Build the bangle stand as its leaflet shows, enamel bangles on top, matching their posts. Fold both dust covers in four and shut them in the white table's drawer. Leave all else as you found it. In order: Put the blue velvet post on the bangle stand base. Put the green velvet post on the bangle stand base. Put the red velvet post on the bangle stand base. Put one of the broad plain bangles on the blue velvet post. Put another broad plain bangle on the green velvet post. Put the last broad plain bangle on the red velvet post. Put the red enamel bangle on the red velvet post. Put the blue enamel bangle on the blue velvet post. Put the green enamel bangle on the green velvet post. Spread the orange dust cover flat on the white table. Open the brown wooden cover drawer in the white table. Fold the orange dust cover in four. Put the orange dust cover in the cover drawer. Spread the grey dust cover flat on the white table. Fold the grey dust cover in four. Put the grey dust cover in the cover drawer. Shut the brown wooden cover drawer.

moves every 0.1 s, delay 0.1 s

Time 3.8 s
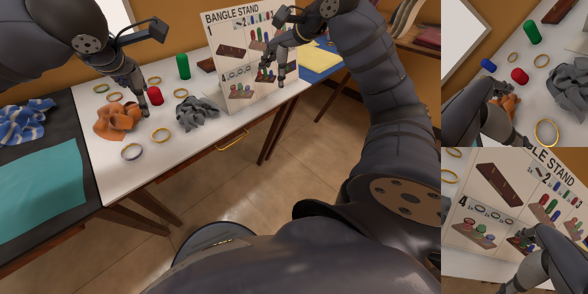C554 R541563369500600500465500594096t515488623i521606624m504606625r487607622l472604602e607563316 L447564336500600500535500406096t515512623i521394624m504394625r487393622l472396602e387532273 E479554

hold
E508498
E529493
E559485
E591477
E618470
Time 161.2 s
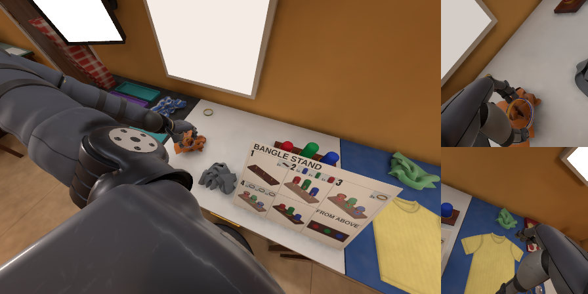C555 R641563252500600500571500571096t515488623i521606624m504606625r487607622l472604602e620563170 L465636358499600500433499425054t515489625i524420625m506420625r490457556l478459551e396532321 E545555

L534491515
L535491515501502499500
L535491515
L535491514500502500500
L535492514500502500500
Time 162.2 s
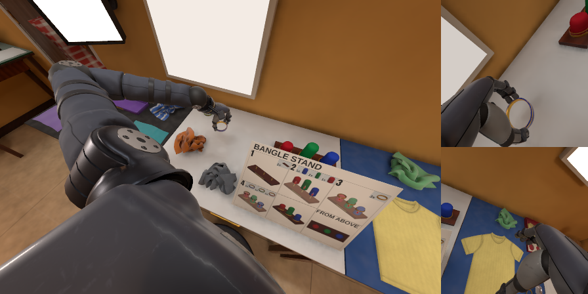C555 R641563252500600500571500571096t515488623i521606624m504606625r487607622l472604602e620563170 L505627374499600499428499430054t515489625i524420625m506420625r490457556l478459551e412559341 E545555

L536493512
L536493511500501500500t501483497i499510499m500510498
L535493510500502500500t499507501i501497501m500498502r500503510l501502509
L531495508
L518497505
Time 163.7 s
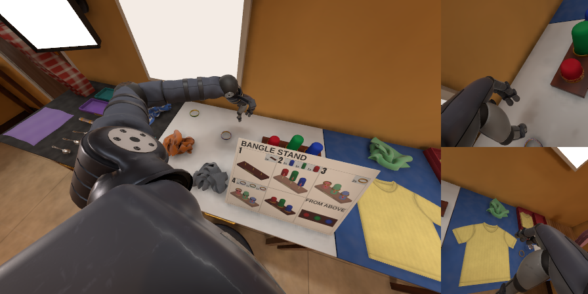C555 R641563251500600500571500571096t515488623i521606624m504606625r487607622l472604602e618563166 L528623380500600500426500433041t515481624i524425625m506425625r490460566l479461560e433573350 E545555

L500500500 B500500440
B500500450
L499500501 B500500463
R499500501 B500500479
R499500502 L498500501
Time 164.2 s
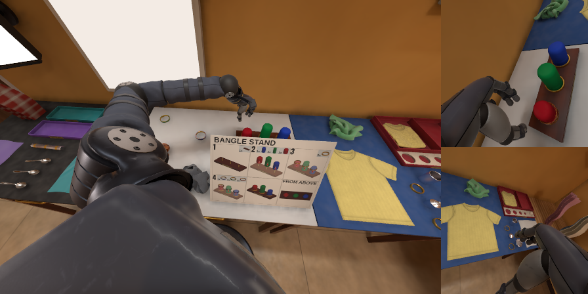C555 R641563251500600500571500571096t515488623i521606624m504606625r487607622l472604602e619563169 L528623381500600500426500433041t515481624i524425625m506425625r490460566l479461560e431573349 E545555

R499500503 L497500501
R499499502
hold
hold
L491501501500498500500t500504500i500497500m500497500
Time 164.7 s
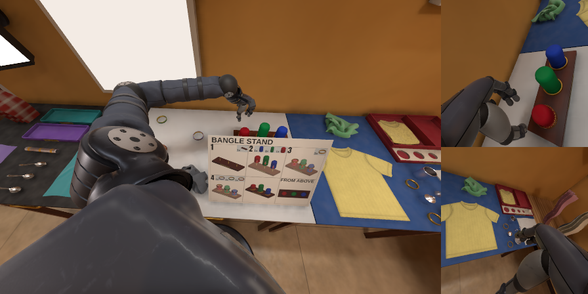C555 R641563252500600500571500571096t515488623i521606624m504606625r487607622l472604602e620563170 L527623380500600500426500433041t515481624i524425625m506425625r490460566l479461560e430573348 E545555

L481503503500496500500t500512500i500488500m500489500
L472505504500494500500t500519500i500481500m500481500
L465507504500492500500t500516500
L463508503500491500500
L463510503500491500500
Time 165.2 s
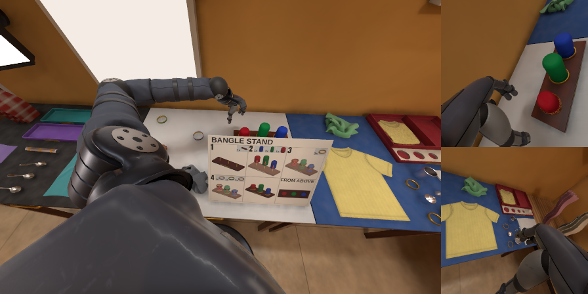C555 R641563252500600500571500571096t515488623i521606624m504606625r487607622l472604602e620563170 L512626382500600500435500424079t515500624i524406625m506406625r490460566l479461560e418565344 E545555

L464511503500492500500
L464512502500492500500
L464514501500491500500
L465516500500491500500
L466517500500491500500
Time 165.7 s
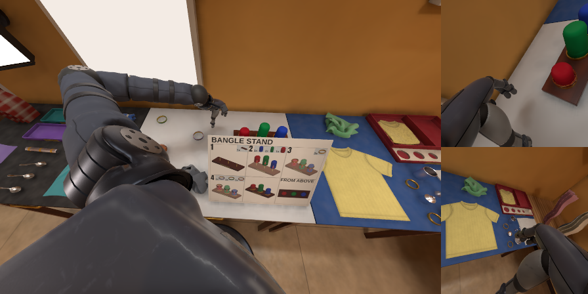C555 R641563252500600500571500571096t515488623i521606624m504606625r487607622l472604602e620563170 L492633384501600500449501414081t515501624i524406625m506405625r490460566l479461560e408554338 E545555

L466518499499491501500
L467520498500492501500
L469521498500492500500
L472520497500492500500
L476518497500493500500
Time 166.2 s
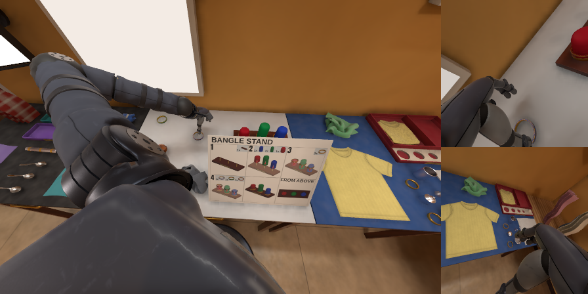C555 R641563252500600500571500571096t515488623i521606624m504606625r487607622l472604602e620563170 L475643383500600500462500407081t515501624i524406625m506405625r490460566l479461560e405547335 E545555

L482514498500495500500
L488510498500497500500
L494505499
L499501500500499501500
L500500500
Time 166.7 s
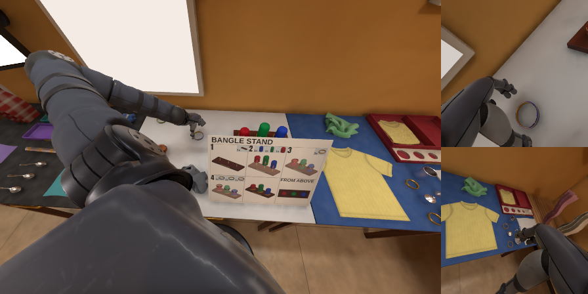C555 R641563252500600500571500571096t515488623i521606624m504606625r487607622l472604602e620563170 L468649382500600500469500405081t515501624i524406625m506405625r490460566l479461560e405547335 E545555

L501500500500500500500
hold
L500502501
L500505501
L500509502
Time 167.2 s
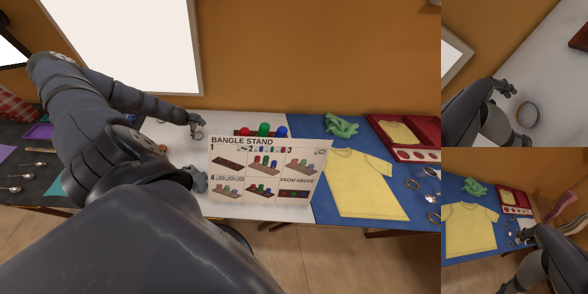C555 R641563252500600500571500571096t515488623i521606624m504606625r487607622l472604602e620563170 L468650382500600500469500405081t515501624i524406625m506405625r490460566l479461560e405548335 E545555

L500511503
L500511503
L500511503
L499511503
L500511502
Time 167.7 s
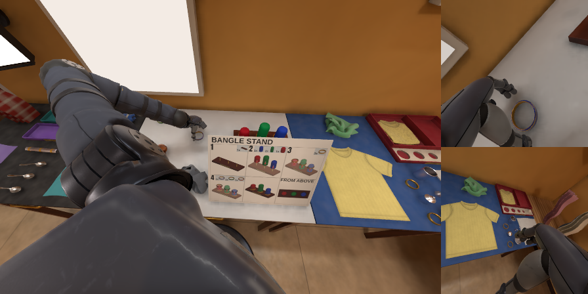C555 R641563252500600500571500571096t515488623i521606624m504606625r487607622l472604602e620563170 L468657384500600500469500405081t515501624i524406625m506405625r490460566l479461560e407553336 E545555

L500510501
L500509500
L500507500
L500504500
L500502500
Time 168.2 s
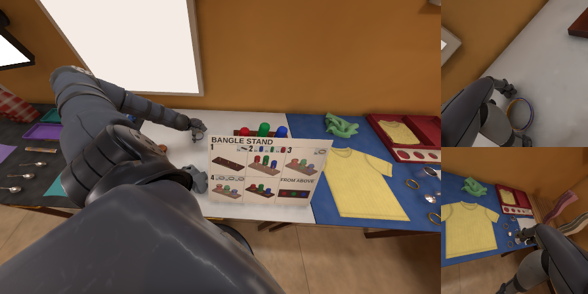C555 R641563252500600500571500571096t515488623i521606624m504606625r487607622l472604602e620563170 L468661384500600500469500405081t515501624i524406625m506405625r490460566l479461560e408556337 E545555

hold
hold
Lt500496500i500504500m500505500
Lt500488500i500512500m500512500
Lt500488500i500512500m500512500
Lt500488500i500512500m500512501
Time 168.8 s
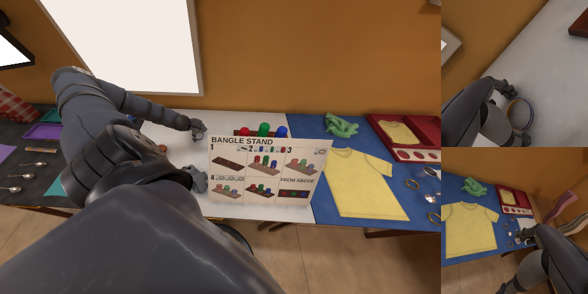C555 R641563252500600500571500571096t515488623i521606624m504606625r487607622l472604602e620563170 L468661384500600500469500405064t515494624i524416625m506414625r490460566l479461560e408556337 E545555

Lt500489500i500505500m500511500
Lt500490500i500505500m500505500
Lt501498500i499502500m500501500
Lt501491499i499505499m500504499r500500498l500500498
Lt501483498i499509499m500507498r500500497
Lt501481498m500509498l501500497
Lt501479497i499511499m500510498r500500497
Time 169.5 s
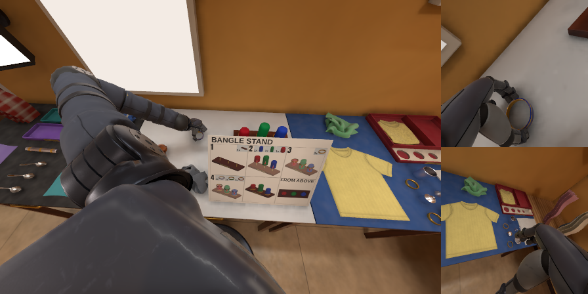C555 R641563252500600500571500571096t515488623i521606624m504606625r487607622l472604602e620563170 L468661384500600500469500405054t515489624i524420625m506420625r490460563l479461557e408556337 E545555

Lr500500497l501499497
hold
Lr500500497l500500498
Ll500500498
Lr500499497l500500498
hold
Lr500499498l500499498
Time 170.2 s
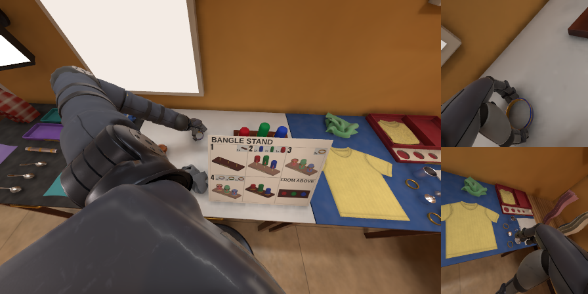C555 R641563252500600500571500571096t515488623i521606624m504606625r487607622l472604602e620563170 L468661384500600500469500405054t515489624i524420625m506420625r490459558l479460552e408556337 E545555

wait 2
L500496500500501500500r499499499l500499499
L500491500
L500484500500501500500
L502480500500502500500r500498499
L507481500500503500500
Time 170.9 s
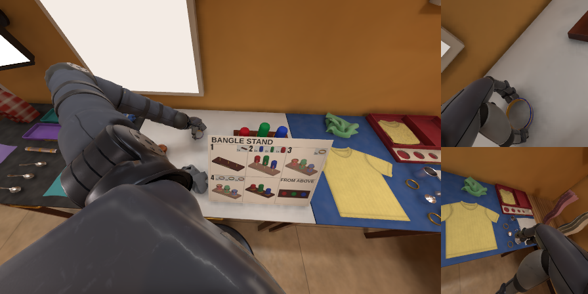C555 R641563252500600500571500571096t515488623i521606624m504606625r487607622l472604602e620563170 L468656384500600500467500406054t514489624i524420625m506420625r490458556l478458551e406552336 E545555

L513485500
L515490501500501500500
L515493500500502500500
L512496500
L508498500
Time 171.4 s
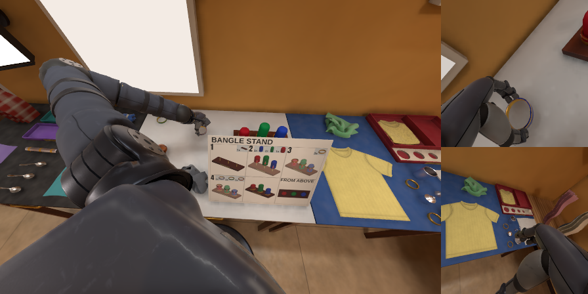C555 R641563252500600500571500571096t515488623i521606624m504606625r487607622l472604602e620563170 L475649384500600500464500407054t514489624i524420625m506420625r490457555l478458551e407552336 E545555

L504498500
hold
L500500500
hold
L501500500
L505496500500501500500
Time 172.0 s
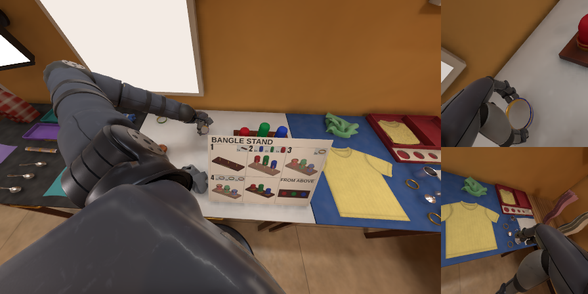C555 R641563252500600500571500571096t515488623i521606624m504606625r487607622l472604602e620563170 L477649384500600500464500407054t514489624i524420625m506420625r490457555l478458551e407553337 E545555

L510492500500502500500
L516488500500504500500
L520486499500504500500
L522485499500504500500
L523485499500505500500
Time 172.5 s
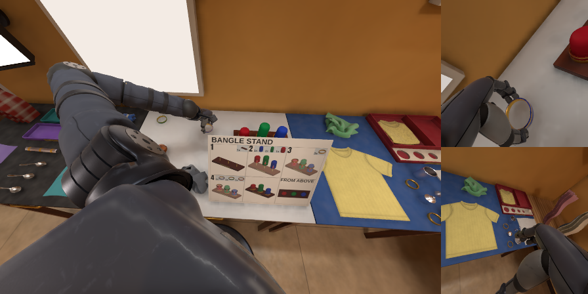C555 R641563252500600500571500571096t515488623i521606624m504606625r487607622l472604602e620563170 L486642384500600500458500409054t514489624i524420625m506420625r490457555l478458551e409555338 E545555

L523486499500505500500
L523487499500505499500
L523487499500504499500
L523488499500504500500
L524488499500505500500
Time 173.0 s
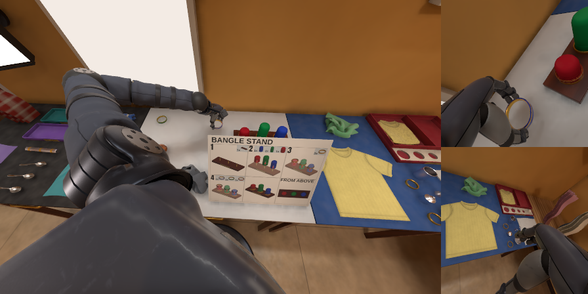C555 R641563252500600500571500571096t515488623i521606624m504606625r487607622l472604602e620563170 L498636384500600500450500413054t514489624i524420625m506420625r490457555l478458551e413561340 E545555

L524489499500505500500
L525489498500505500500
L525489498500504500500e514510508
L524490498500504500500
L524490498500505500500
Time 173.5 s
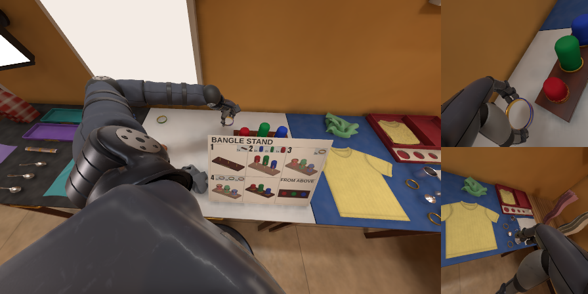C555 R641563252500600500571500571096t515488623i521606624m504606625r487607622l472604602e620563170 L511629383500600500443500418054t514489624i524420625m506420625r490457555l478458551e420567345 E545555

L525491498500505500500
L525491498500504500500
L525492498500504500500
L525492497500505500500
L523493497500504500500
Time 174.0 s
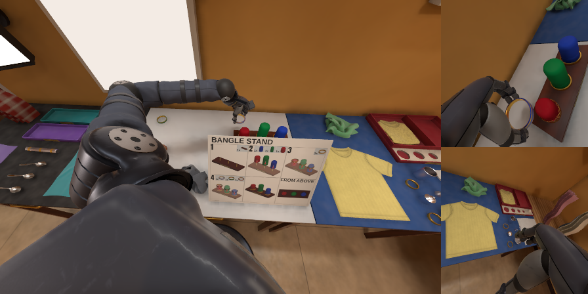C555 R641563252500600500571500571096t515488623i521606624m504606625r487607622l472604602e620563170 L525625381500600500435500424054t514489624i524420625m506420625r490457555l478458551e431573349 E545555

L520494498500503499500
L515496498500503499500
L510497499
L505499499
hold
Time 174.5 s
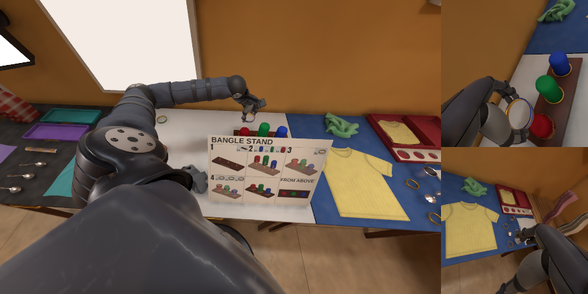C555 R641563252500600500571500571096t515488623i521606624m504606625r487607622l472604602e620563170 L534622380501600499432500427054t514489624i524420625m506420625r490457555l478458551e437576350 E545555

hold
hold
Le500490503
Le500483505
L500499500e500482505
Le501482505
